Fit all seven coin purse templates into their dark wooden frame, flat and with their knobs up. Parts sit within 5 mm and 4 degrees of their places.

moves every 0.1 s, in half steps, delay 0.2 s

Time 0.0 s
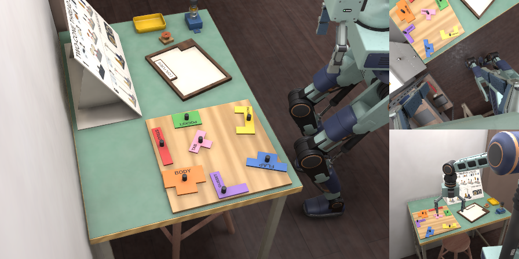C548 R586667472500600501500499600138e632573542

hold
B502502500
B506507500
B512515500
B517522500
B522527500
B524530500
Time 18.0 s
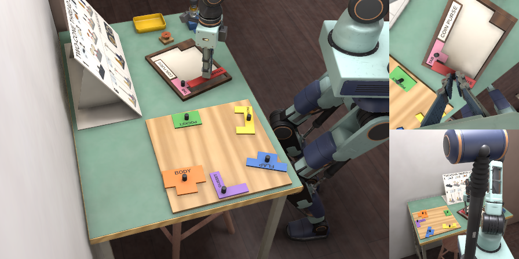C548 R515725518500600500523500597012e571588532

hold
R500502500
R500502500
hold
hold
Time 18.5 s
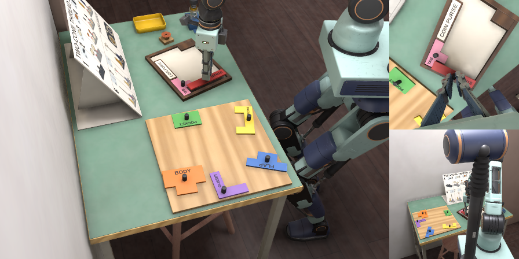C548 R515726518500600500523500597012e569589532

hold
R500504500
R502508501500502500500
R502512501
R502512501
R500510500
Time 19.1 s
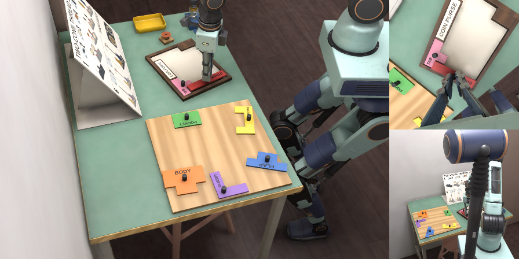C548 R515728518500600500524500597012e569589532

R500508500
hold
R500502500
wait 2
R500500500500500500511
hold
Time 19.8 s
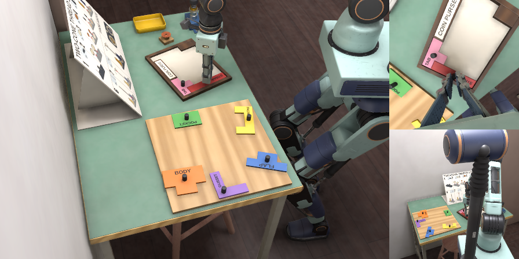C548 R515730518500600500524500597012e567590532

hold
hold
hold
hold
R500478500500500500511
R500456494
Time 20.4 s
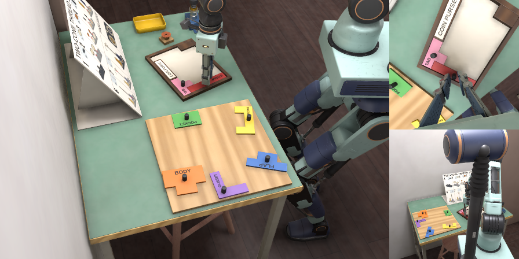C548 R515730518500600500524500597023e567590532

R496450468500492500500
R490458435500482500500
R487476410500474500500
R483490398500468500500
R484500396500462500500
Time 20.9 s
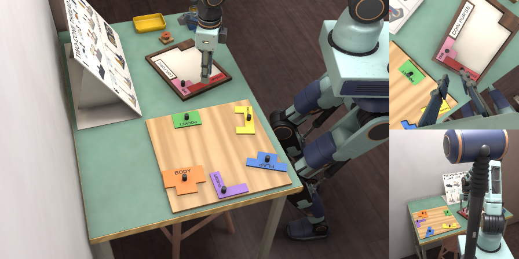C548 R514720511500600500518500598034e572587529

R485500401500462500500
R486500405498462499500
R486500412498462499500
R486500413498462499500e471528476
R486500413499462502500e472530474
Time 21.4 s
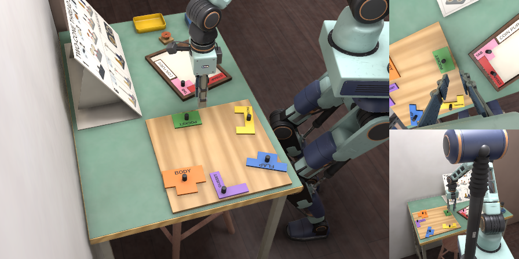C548 R510719481500600500480500598034e565592519

R487500416499462502500
R487500414498462501500
R486500412498462499500
R487502410500462500500
R486502405499462502500
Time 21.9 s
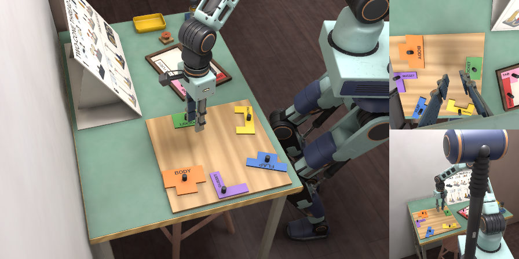C548 R506719458500600500447500585034e558600511

R484500403499464502500
R484502405499466502500
R487504410498470499500
R488510429498478499500
R491514446499486502500
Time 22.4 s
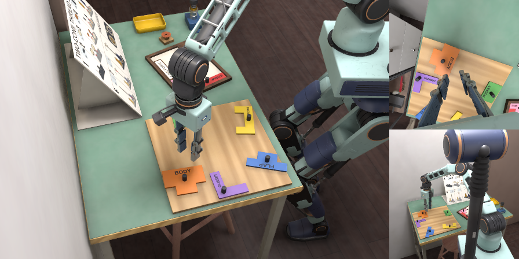C548 R502719432501600500421500562034e552613496

R494516467499492502500
R496514482
R497512495
hold
R500502500
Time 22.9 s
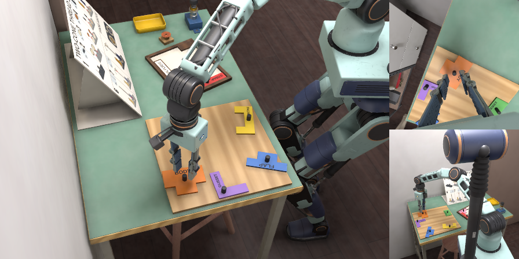C548 R500723421501600500415501553034e550623486

R500500500
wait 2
R498510499
R496522499
R498526499
R500520500500500500466
